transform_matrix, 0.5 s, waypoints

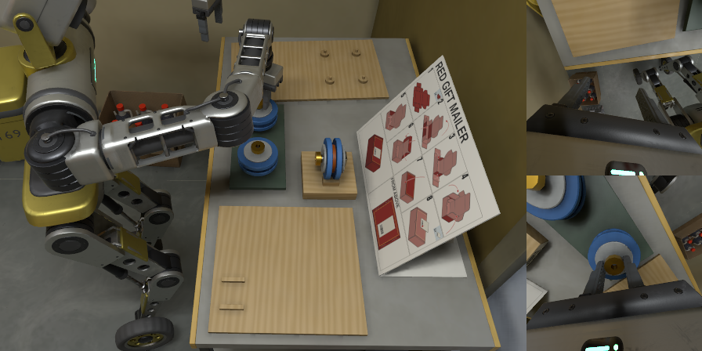R 469 46 94, 0 1 -100, -75 66 0, 33. L 400 322 141, 0 0 -100, -58 -82 0, 83. Base. Camera 269 -777 909, 15 58 -80, 97 -25 0
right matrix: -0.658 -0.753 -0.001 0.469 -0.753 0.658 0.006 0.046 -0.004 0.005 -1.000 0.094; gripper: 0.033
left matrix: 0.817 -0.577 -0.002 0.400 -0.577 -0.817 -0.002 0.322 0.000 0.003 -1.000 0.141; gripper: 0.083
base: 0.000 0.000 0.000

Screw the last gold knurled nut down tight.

right matrix: -0.998 0.055 0.003 0.469 0.055 0.998 0.005 0.046 -0.003 0.005 -1.000 0.094; gripper: 0.026
